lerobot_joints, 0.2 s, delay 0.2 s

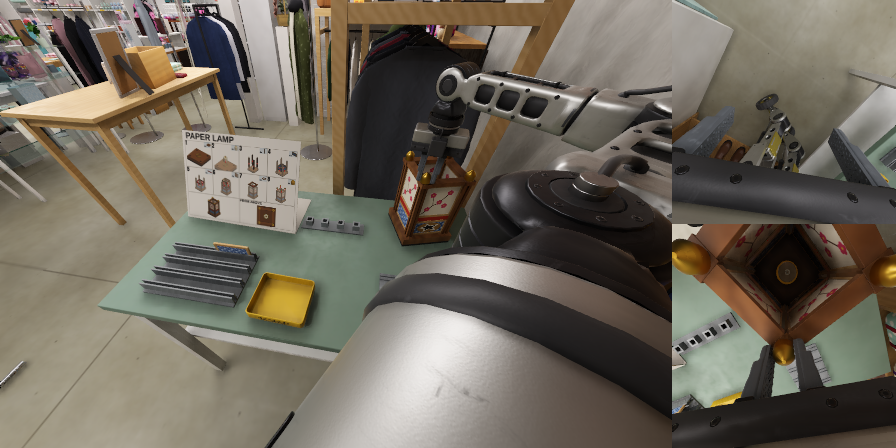R joints 88 112 -87 99 91 -91 59, 232 -589 254, 0 0 -100, -95 -31 0, 23. L joints 109 105 -85 132 103 -111 81, 240 400 331, 0 0 -100, 79 -62 0, 110. Torso joints 458. Base. Head -50 45. Camera 92 -62 573, 46 -54 -71, -77 -64 0
{"right_j1.pos": 87.7, "right_j2.pos": 112.3, "right_j3.pos": -86.5, "right_j4.pos": 99.2, "right_j5.pos": 91.2, "right_j6.pos": -91.3, "right_j7.pos": 58.9, "right_grip.pos": 21, "left_j1.pos": 109.4, "left_j2.pos": 104.6, "left_j3.pos": -85.2, "left_j4.pos": 132.0, "left_j5.pos": 102.7, "left_j6.pos": -110.6, "left_j7.pos": 81.3, "left_grip.pos": 100, "t1.pos": 457.6, "forward.pos": 0.0, "left.pos": 0.0, "turn_left.pos": 0.0, "pan.pos": -49.9, "tilt.pos": 44.9}

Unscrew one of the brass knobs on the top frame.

{"right_j1.pos": 89.2, "right_j2.pos": 112.2, "right_j3.pos": -87.4, "right_j4.pos": 99.2, "right_j5.pos": 90.7, "right_j6.pos": -91.9, "right_j7.pos": 6.6, "right_grip.pos": 0, "left_j1.pos": 109.4, "left_j2.pos": 104.5, "left_j3.pos": -85.1, "left_j4.pos": 132.0, "left_j5.pos": 102.8, "left_j6.pos": -110.7, "left_j7.pos": 81.4, "left_grip.pos": 100, "t1.pos": 457.2, "forward.pos": 0.0, "left.pos": 0.0, "turn_left.pos": 0.0, "pan.pos": -49.8, "tilt.pos": 44.9}
